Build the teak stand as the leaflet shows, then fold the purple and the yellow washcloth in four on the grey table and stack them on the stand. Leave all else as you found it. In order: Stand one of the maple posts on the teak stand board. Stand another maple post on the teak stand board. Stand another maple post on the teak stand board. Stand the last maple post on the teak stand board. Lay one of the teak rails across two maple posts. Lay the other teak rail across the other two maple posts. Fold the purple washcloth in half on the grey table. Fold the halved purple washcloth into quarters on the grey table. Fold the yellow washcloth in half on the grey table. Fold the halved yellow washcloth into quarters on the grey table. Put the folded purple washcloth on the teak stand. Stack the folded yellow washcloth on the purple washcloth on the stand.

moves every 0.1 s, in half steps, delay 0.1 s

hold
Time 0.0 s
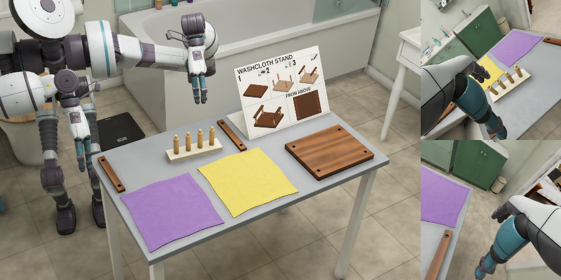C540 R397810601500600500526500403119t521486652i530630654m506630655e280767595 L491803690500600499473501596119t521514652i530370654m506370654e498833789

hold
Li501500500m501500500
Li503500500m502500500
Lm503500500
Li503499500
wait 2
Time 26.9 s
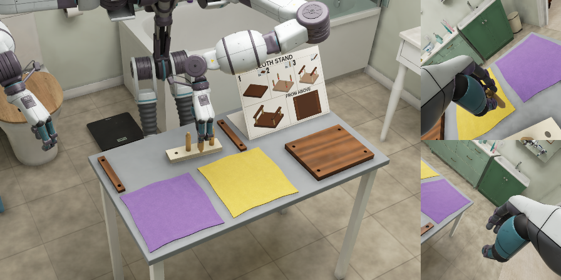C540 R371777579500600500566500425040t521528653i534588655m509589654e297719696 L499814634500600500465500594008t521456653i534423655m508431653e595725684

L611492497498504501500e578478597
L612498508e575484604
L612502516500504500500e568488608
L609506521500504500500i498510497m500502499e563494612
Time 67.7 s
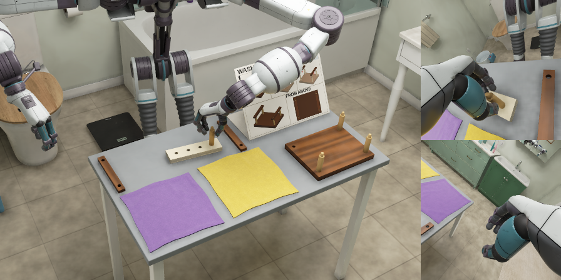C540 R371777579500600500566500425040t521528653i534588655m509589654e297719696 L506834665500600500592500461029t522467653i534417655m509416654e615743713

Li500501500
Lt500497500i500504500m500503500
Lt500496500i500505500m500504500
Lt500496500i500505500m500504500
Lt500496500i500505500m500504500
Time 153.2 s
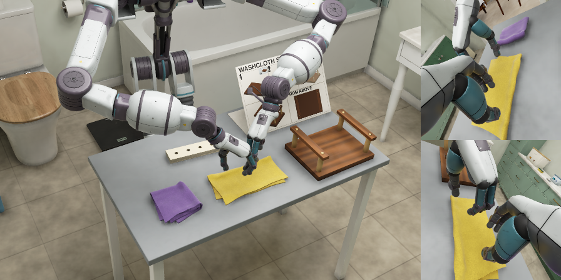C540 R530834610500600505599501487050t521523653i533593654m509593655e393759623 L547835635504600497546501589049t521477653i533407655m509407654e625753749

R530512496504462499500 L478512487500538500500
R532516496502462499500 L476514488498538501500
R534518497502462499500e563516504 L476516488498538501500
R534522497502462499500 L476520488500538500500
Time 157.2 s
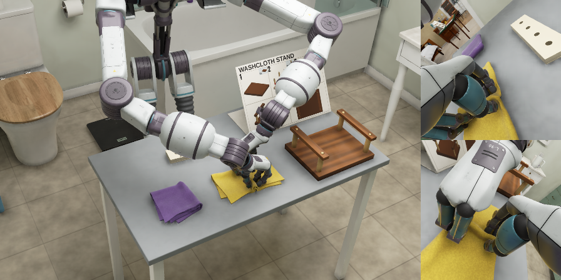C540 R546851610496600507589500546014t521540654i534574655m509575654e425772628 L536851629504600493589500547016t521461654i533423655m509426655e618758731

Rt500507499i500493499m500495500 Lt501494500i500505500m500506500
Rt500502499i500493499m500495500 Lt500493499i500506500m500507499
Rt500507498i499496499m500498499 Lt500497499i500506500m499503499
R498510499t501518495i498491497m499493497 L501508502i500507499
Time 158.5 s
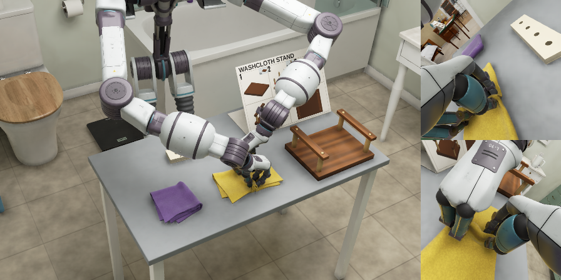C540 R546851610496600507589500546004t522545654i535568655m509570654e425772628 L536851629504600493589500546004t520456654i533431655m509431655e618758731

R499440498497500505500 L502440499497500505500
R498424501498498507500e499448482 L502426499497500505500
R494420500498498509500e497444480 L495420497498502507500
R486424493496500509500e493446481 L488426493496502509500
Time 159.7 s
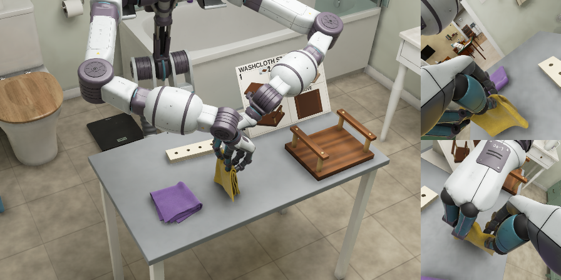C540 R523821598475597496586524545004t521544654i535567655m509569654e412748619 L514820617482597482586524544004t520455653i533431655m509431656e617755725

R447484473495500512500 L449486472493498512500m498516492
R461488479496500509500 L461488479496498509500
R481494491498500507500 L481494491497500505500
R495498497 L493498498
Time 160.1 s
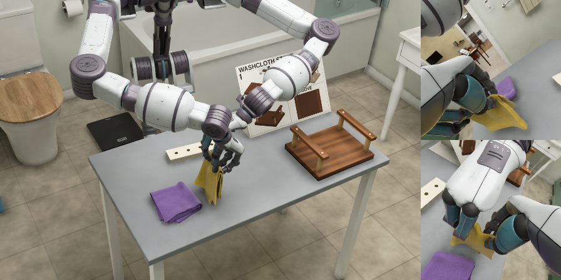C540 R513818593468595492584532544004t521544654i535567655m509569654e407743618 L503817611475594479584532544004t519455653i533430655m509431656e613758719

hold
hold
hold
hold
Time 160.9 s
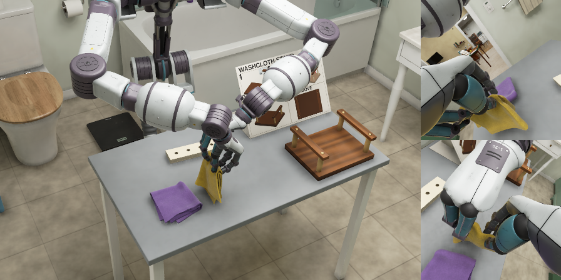C540 R513817592467594492584533544004t521544654i535567655m509569654e407742618 L503817611474594478584533543004t519455653i533430655m509431656e613759718

hold
hold
hold
hold
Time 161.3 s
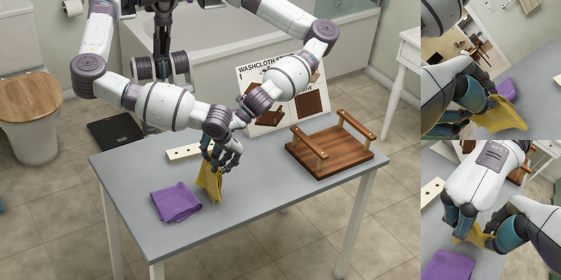C540 R513818592467594492584533544004t521544654i535567655m509569654e407742618 L503817611474594478584533543004t519455653i533430655m509431656e613759719

hold
hold
hold
hold
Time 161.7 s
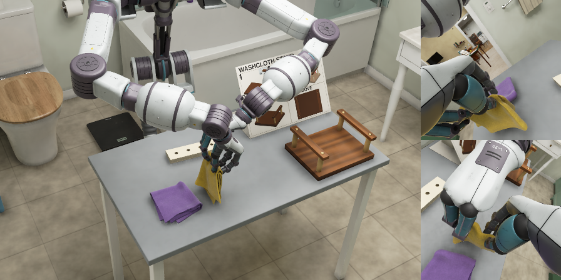C540 R513818592467594492584533544004t521544654i535567655m509569654e407742618 L503817611474594478584533543004t519455653i533430655m509431656e613759719

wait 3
R512512507 L512512505
R527526516498500501500 L524524512498498501500
R542538526 L541536522
R553538529i496487495e547516504 L553538527
R560538532e553514505 L560538532
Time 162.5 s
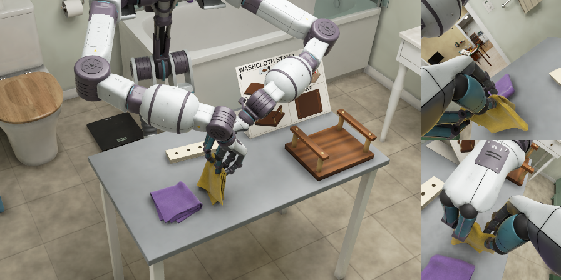C540 R518822595467594492584533544004t521544654i535567655m509569654e411745618 L508822613474594477584533544004t519455653i533430655m509431656e614761723

R561534534e555516506 L561534534
R561532534e556520510 L561532534
R562526531e557516512 L563528533
R563526533e559516511 L563526533
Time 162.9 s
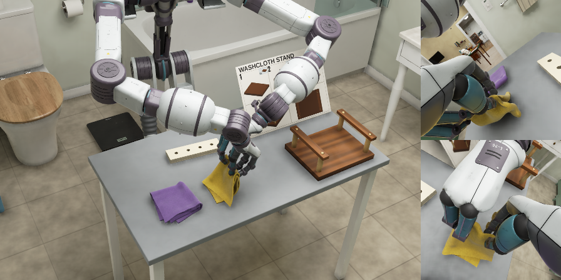C540 R530830602467594492584533544004t521544654i533567655m509568654e423749620 L520829620474594477583534544003t519455653i533430655m509431656e618763735

R563530535e559518513 L564530537502500499500
R563530535e558520516 L563530535
R563528533499500498500e555520519 L562528531501500498500
R558536532501500496500e551526520 L558536532503500495500
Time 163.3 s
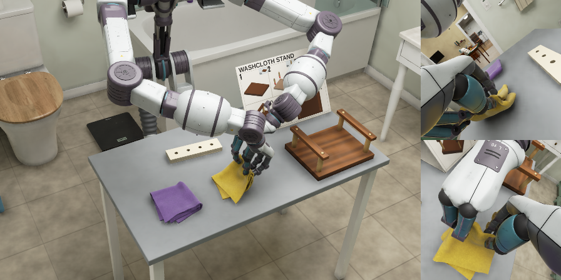C540 R544835609467594492584533544004t521544654i533567655m509568654e435752622 L534835627474594477583533544003t519455653i533430655m509431656e621763746

R558538530502500493500e547528521 L558536530505500495500
R555538527504500491500e539530523 L555538529506500492500
R550538526505500488500e533534522 L553538527506500490500
R539534523505500488500e522532519 L541534522505500488500
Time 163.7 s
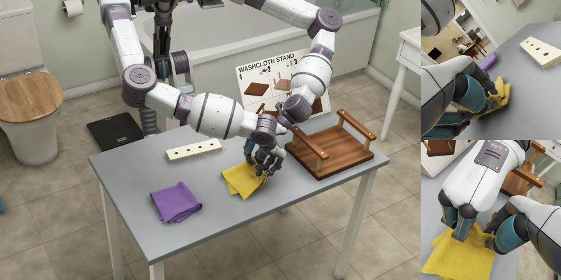C540 R556843615470595494585529544004t521544654i533567655m509569654e446758627 L546842633478595480585529545004t519455653i533431655m509431656e622763753

R529524515504500491500e514524513 L527524516506500490500
R515512509 L512510507
L505506503
R499500498
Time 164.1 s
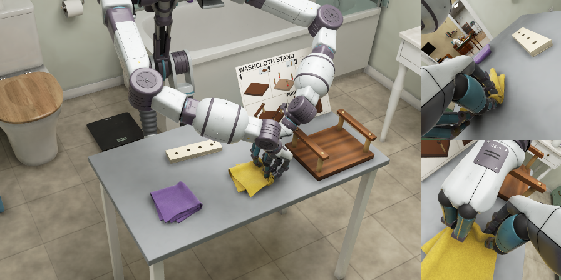C540 R563848619476597497586523545004t521544654i533568655m509569654e450763630 L553848637484597483586522545004t519455653i533431655m508431656e623761755

hold
hold
Lt505473490m499515492
Rt502517493i499495497m500497497 Lt504483494i500504497m500507495
Rt501497498i500511500m500511500 Lt502504499i501490500m501491498
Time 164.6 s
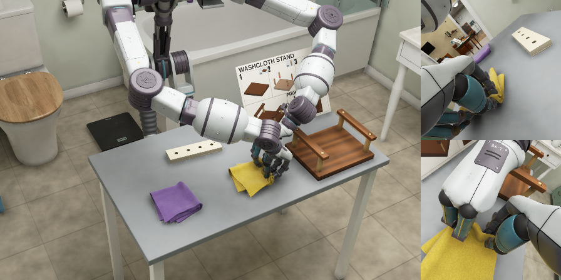C540 R563848619476597497586523545004t521544654i533568655m509569654e449763630 L553848637484597483586522545004t519455653i533431655m509431656e623761754

Rt500482499i500516500m500518500 Lt502518500i501482500m500480499
Rt500479500i500521500m500521501 Lt501522500i500482500m500481499
Rt500482501i500516500 Lt500519500i500486500m500485500
Rt500493501i500508500m500506501 Lt500507500i500494500m500494500
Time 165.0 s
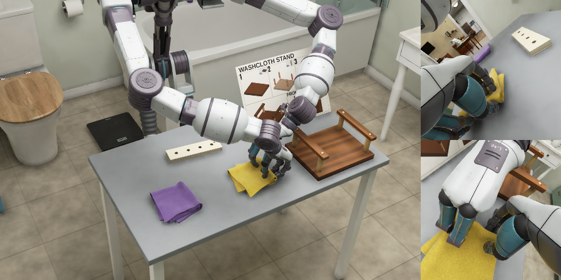C540 R563848619476597497586523545033t521531653i534583655m509585654e449763630 L553848637484597483586522545033t521468653i534415655m509414654e623761754

Rt500499500 Lt500501500m500499500
R500498500t500504500i500498500m500499500
R500484500t500505500i500499500 Lt500499500
R498470501t500508499i500498499m500498499
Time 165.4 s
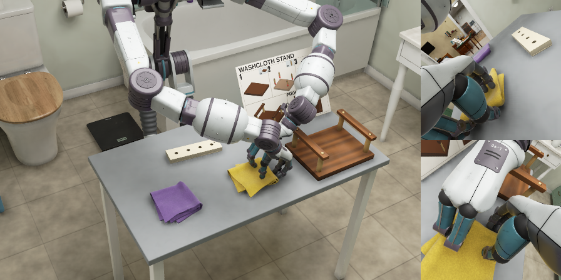C540 R563848619476597497586523545046t521525653i534591655m509591655e449763630 L553848637484597483586522545046t521476653i534409654m509409654e623761754

R489466499t500501500i500499500m500499500
R476472496t500501500i500499500
R452472490500502500500t500504500i500497500m500498500
R427466484502504499500t500499500i500501500m501500500e418478470
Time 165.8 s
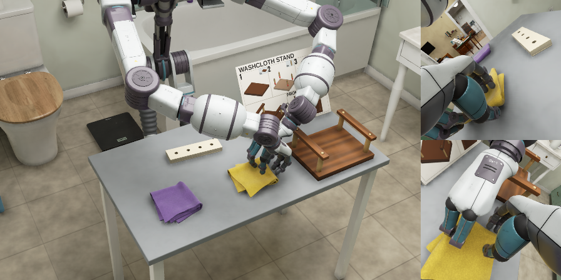C540 R561842619476597496586523545040t521530653i534589654m509590654e446760628 L553848637484597483586522545045t521475653i534409654m509409654e623761754

R408460479501510498500t500497500i500499500m500498500e396474468
R399458477501514498500i500501500m500499500e383474471
R395460478501518498500e378478478
R395462478501518498500e379478487
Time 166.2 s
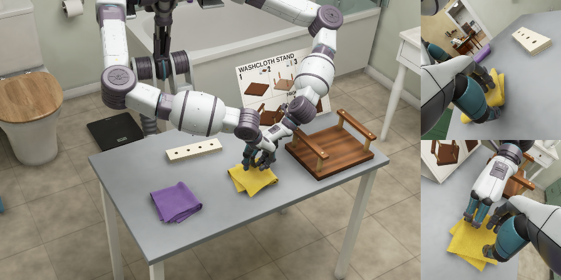C540 R543834615478597497589521539040t521528653i534588654m509589654e425755622 L553848637484597483586522545045t521475653i534409654m509409654e623761754

R396460476501520498500e378476493
R394460476503522497500e378476501
R392464477503524497500e378478508
R394462474501526496500e379476513
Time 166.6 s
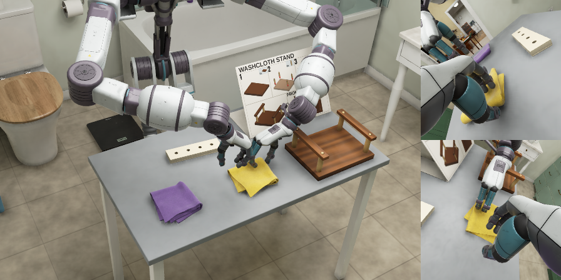C540 R521826610480598501595519526041t521528653i534589654m509588654e399750620 L553848637484597483586522545045t521475653i534409654m509409654e623761754

R394466476501526496500e381476521
R393466479501526496500e383476527
R394462476499528496500e385474533
R392468477499528496500e389478540
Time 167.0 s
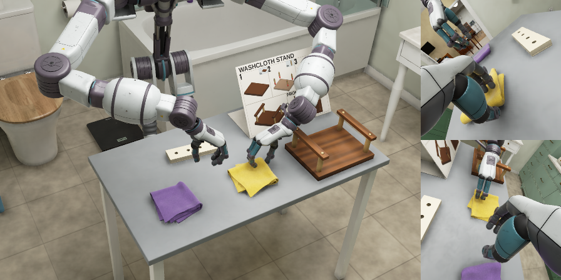C540 R499818606485599504599515507041t521528653i534589654m509588654e374745624 L553848637484597483586522545045t521475653i534409654m509409654e623761754

R394468476499528496500e392476545
R392468475499528496500e395474551 L500498500
R392472477499530496500e401478555
R392470477499530496500e404476561
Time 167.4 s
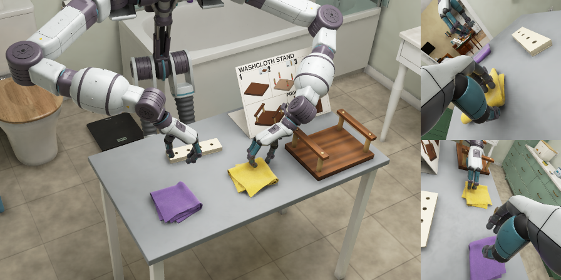C540 R477812601489599505598512487041t521528653i534589654m509588654e350740634 L553848637484597483586522545045t521475653i534409654m509409654e623761755

R392468477499530496500e409474563
R392468477497528497500e414474566
R395468478497528497500e421476569
R395464478497528497500e428474571
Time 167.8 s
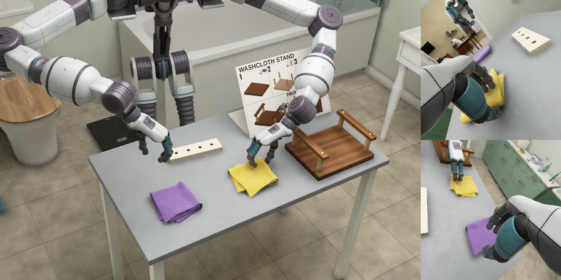C540 R454805596494600506594508466041t521528653i534589654m509588654e331735647 L553848637484597483586522545045t521475653i534409654m509409654e623761755

R395464478498528499500
R395466478498526499500
R395464478498524499500
R394464476498524499500
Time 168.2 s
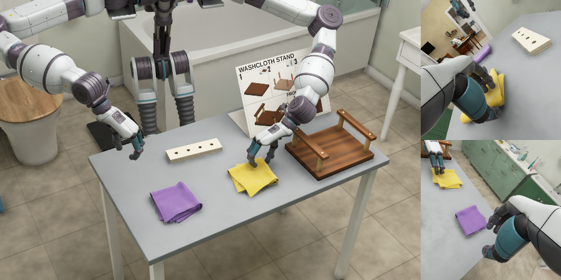C540 R432797592497600504585505447041t521528653i534589654m509588654e316730663 L553848637484597483586522545045t521475653i534409654m509409654e623761755

R395464478496522499500
R395464478496522499500 L500498500
R395464478498520499500 L500484500
R397462478498518499500 L499468498
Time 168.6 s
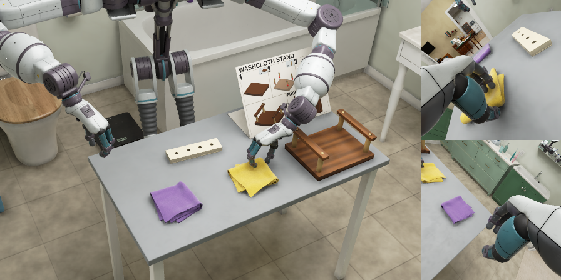C540 R410790587499600502575502434041t521528653i534589654m509588654e306726678 L553848637484597483586522545045t521475653i534409654m509409654e623761755

R397464478498514499500 L495456495
R395464478498512501500 L482450488
R399468479 L459448470501500498500e500482463
R408472479 L434452453505500497500e495486433
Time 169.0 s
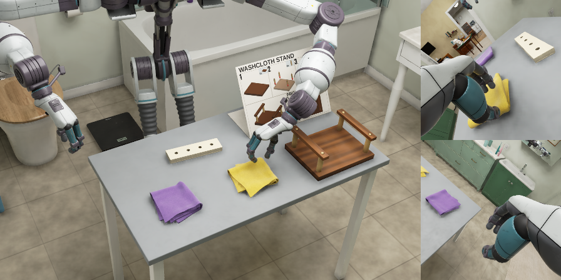C540 R388782583501600500567500426041t521528653i534589654m509588654e300722690 L551840636484597483586522545045t521475653i534409654m509409654e624758755

R429484482500502500500 L418460441507500494500e486496415
R451494488 L413472438509502494500e477502405
R476496494 L413478436509502494500e469502399
L413484436509500494500e462502396
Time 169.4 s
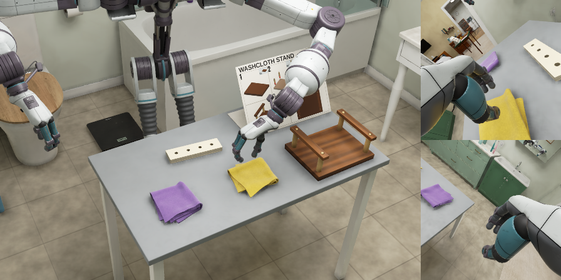C540 R372778579501600500566500425041t521528653i534589654m509588654e298721695 L536831626488598487587517546045t521475653i534409654m509409654e621757738

L411490439508500492500e456504396
L411498437506500492500e449504395
L409506437506500492500e444506397
L411512437506500492500e436508399
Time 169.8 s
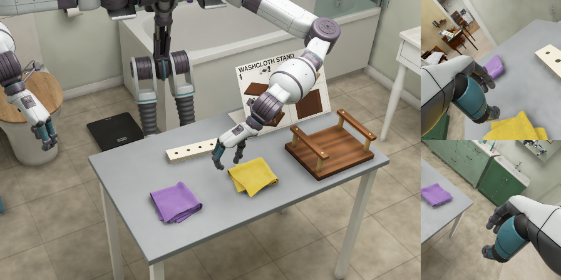C540 R371777579500600500566500425041t521528653i534589654m509588654e297720696 L518829613493600493588509546045t521475653i534409654m509409654e612758716

L411518439506500492500e429510405
L414524440507500494500e425512412
L422534446e429518426
L434542455501500498500
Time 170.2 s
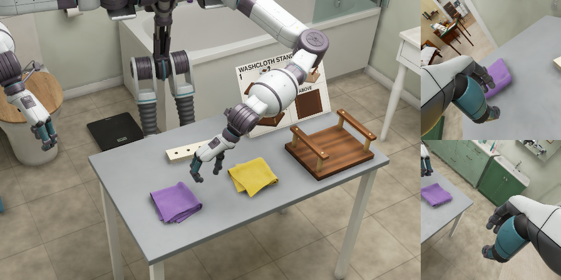C540 R371777579500600500566500425041t521528653i534589654m509588654e297720696 L499833600498600499589502546045t521475653i534409654m509409654e597759696

L459542470
L479534485
L495520497
hold
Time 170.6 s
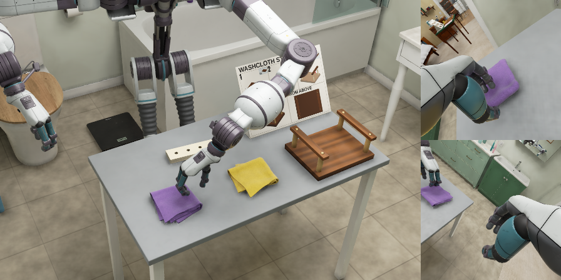C540 R371778579500600500566500425041t521528653i534589654m509588654e297720696 L489841593500600501589500547045t521475653i534409654m509409654e587764687

hold
hold
L500502500
L496504499499502498500
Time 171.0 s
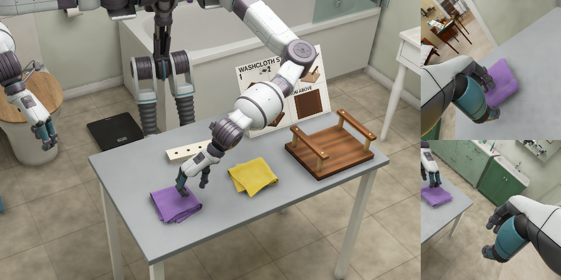C540 R371777579500600500566500425041t521528653i534589654m509588654e297720696 L489842594500600500589500547045t521475653i534409654m509409654e587765687

L494510502
L496532501
L500550500
L500542500
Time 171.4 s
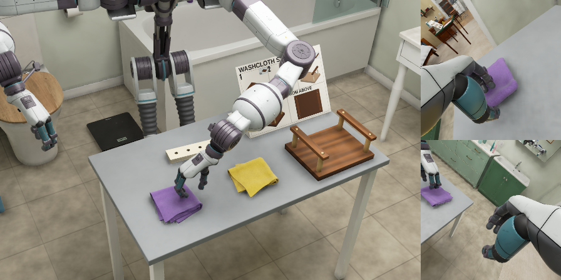C540 R371777579500600500566500425041t521528653i534589654m509588654e297720696 L488844594500600500589500546045t521475653i534409654m509409654e586766687

L500520500
L500508500
Lt500499500i500501500m500500501
Lt500496500i500504500m500504501
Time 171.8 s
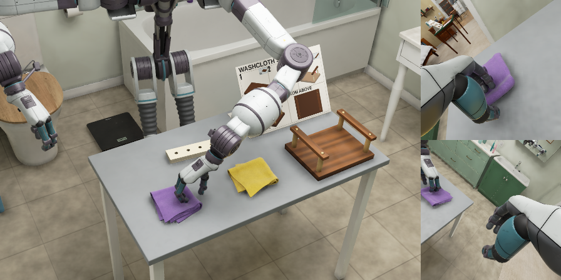C540 R371777579500600500566500425041t521528653i534589654m509588654e297720696 L488849594500600499589500546045t521475653i534410654m509410654e584769687

hold
L502506501t500496500i500504500m500504500
Lt500496500i500504500m500505500
Li500504500m500505500
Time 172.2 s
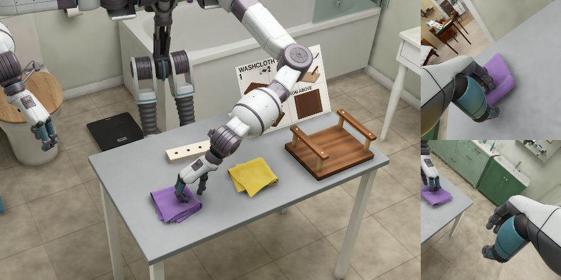C540 R371778579500600500566500425041t521528653i534589654m509588654e297720696 L488849593500600499589501546038t521471653i534413654m509413654e584769687

Lt500496500i500504500m500505500
Lt500496500i500504500m500505500
Lt500496500i500504500m500505500
Lt500496500i500504500m500505500
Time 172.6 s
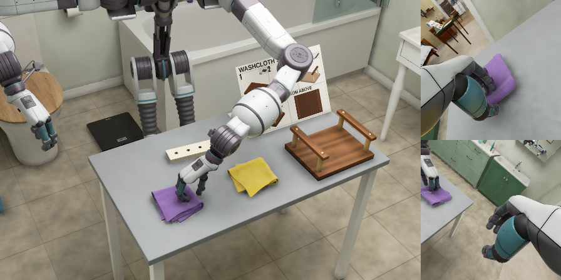C540 R371778579500600500566500425041t521528653i534589654m509588654e297720696 L488849593500600499589501546029t522467653i534417654m509418654e584769688

Lt500496500i500505500m500505500
Lt500496500m500505500
L502508501t500496500i500505500m500505500
Lt500496500i500505500m500505500
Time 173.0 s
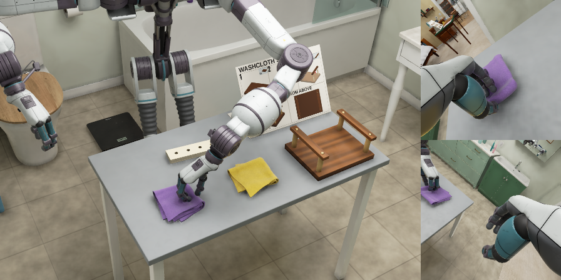C540 R371778579500600500566500425041t521528653i534589654m509588654e297720696 L488849593500600499589501546019t522463653i534422654m509423654e584769688

Lt499496500i500505500m500505500
Lt499496500i500505500m500505500
Lt500495500i500505500m500505500
Lt500495500i500506500m499506500
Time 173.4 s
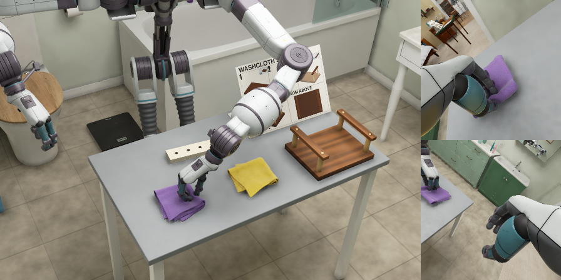C540 R371777579500600500566500425041t521528653i534589654m509588654e297720696 L488849593500600499589501546011t521459653i534427655m510428655e584769687

Lt500494500i500506500m499501500
Lt500493499i499507499
Li499505498m500505498
Lt501484494i498509496m499510496
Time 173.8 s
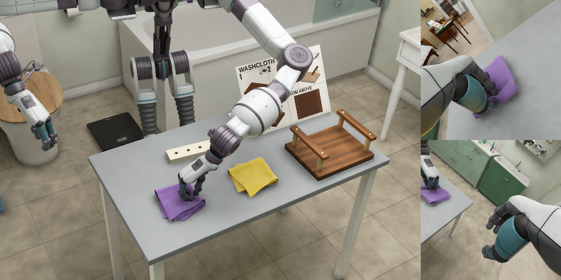C540 R371777579500600500566500425041t521528653i534589654m509588654e297720696 L488849593500600499589501546006t522456654i534431656m509429655e584769687

Lt502475491i497513495m499515494
Lt503473489i497514494m498515493
Li497514495
Lm499513494
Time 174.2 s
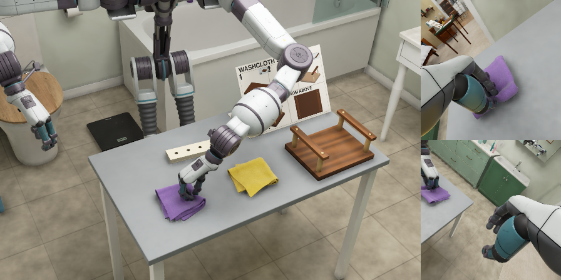C540 R371777579500600500566500425041t521528653i534589654m509588654e297720696 L488849594500600499589500546001t522454653i534432655m509432654e584769687

hold
hold
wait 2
Lt502474490
L500496500
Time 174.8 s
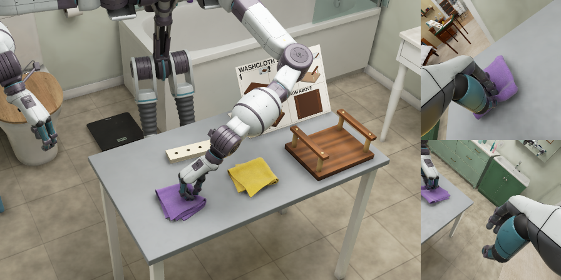C540 R371777579500600500566500425041t521528653i534589654m509588654e297720696 L488849593500600499589500546000t522453653i534433655m510433654e584769687

L500480500
L500458500
L500426500m498513494
L500404500e519450493
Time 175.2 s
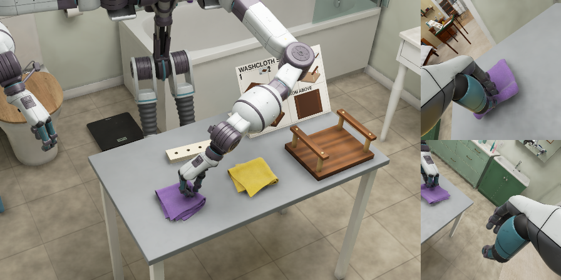C540 R371778579500600500566500425041t521528653i534589654m509588654e297720696 L488843593500600499589500546000t522453653i534433655m510433655e585767687

L500408500e517450493
L502426501i496514495e514460496
L515448502
L538460504500498500500i497514494
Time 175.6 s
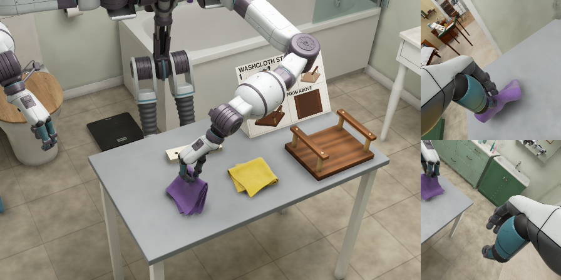C540 R371777579500600500566500425041t521528653i534589654m509588654e297720696 L489826594501600499589500546000t522453653i533433655m509434655e589758686

L569466509501492502500
L592466513501486502500t503473489i497514494e557476551
L607466515501480502500e564472562
L612468516501474502500e564474568
